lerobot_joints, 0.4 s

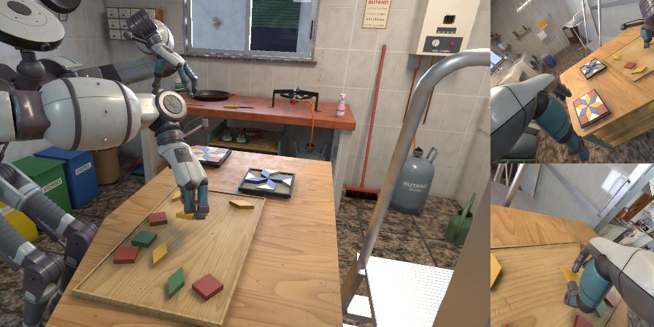R joints 141 45 -105 105 62 -96 108, 811 -256 52, 3 -4 -100, 65 -76 4, 11, tips 24 35 133, 27 79 136, 9 55 80. L joints 142 66 -68 136 86 -98 68, 550 219 245, 0 0 -100, -100 0 0, 119, tips 22 14 152, 30 -130 154, 6 -130 154. Torso joints 281. Camera 1055 -839 445, -19 90 -38, 97 22 4
{"right_j1.pos": 141.2, "right_j2.pos": 45.1, "right_j3.pos": -105.0, "right_j4.pos": 104.9, "right_j5.pos": 61.7, "right_j6.pos": -96.0, "right_j7.pos": 107.7, "right_grip.pos": 9, "right_thumb_x.pos": 24.4, "right_thumb_y.pos": 35.4, "right_thumb_z.pos": 133.3, "right_index_x.pos": 27.1, "right_index_y.pos": 78.6, "right_index_z.pos": 135.6, "right_middle_x.pos": 8.5, "right_middle_y.pos": 54.8, "right_middle_z.pos": 79.7, "left_j1.pos": 142.2, "left_j2.pos": 65.9, "left_j3.pos": -68.4, "left_j4.pos": 136.0, "left_j5.pos": 85.9, "left_j6.pos": -97.7, "left_j7.pos": 68.2, "left_grip.pos": 100, "left_thumb_x.pos": 21.5, "left_thumb_y.pos": 13.6, "left_thumb_z.pos": 151.9, "left_index_x.pos": 29.9, "left_index_y.pos": -129.6, "left_index_z.pos": 153.6, "left_middle_x.pos": 5.8, "left_middle_y.pos": -130.1, "left_middle_z.pos": 154.5, "t1.pos": 281.4}

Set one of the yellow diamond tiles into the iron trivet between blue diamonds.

{"right_j1.pos": 140.9, "right_j2.pos": 37.7, "right_j3.pos": -103.7, "right_j4.pos": 100.1, "right_j5.pos": 61.8, "right_j6.pos": -90.0, "right_j7.pos": 99.5, "right_grip.pos": 0, "right_thumb_x.pos": 25.2, "right_thumb_y.pos": 44.0, "right_thumb_z.pos": 130.0, "right_index_x.pos": 28.1, "right_index_y.pos": 70.7, "right_index_z.pos": 132.2, "right_middle_x.pos": 8.5, "right_middle_y.pos": 55.0, "right_middle_z.pos": 79.4, "left_j1.pos": 142.2, "left_j2.pos": 65.9, "left_j3.pos": -68.4, "left_j4.pos": 136.0, "left_j5.pos": 85.8, "left_j6.pos": -97.7, "left_j7.pos": 68.2, "left_grip.pos": 100, "left_thumb_x.pos": 21.5, "left_thumb_y.pos": 13.6, "left_thumb_z.pos": 151.9, "left_index_x.pos": 29.9, "left_index_y.pos": -129.6, "left_index_z.pos": 153.6, "left_middle_x.pos": 5.8, "left_middle_y.pos": -130.1, "left_middle_z.pos": 154.5, "t1.pos": 281.6}
